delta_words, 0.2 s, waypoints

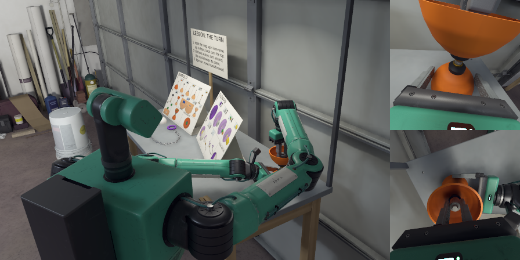R 320 734 1275, 0 100 0, -93 0 -38, 24. L 314 834 1273, 91 35 21, 22 0 -97, 97. Base. Camera 871, -3 42 91, 100 7 0

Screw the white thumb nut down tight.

R left 1 tipaway 0 open 14 L down 1 tipaway 0 close 2 B500500500
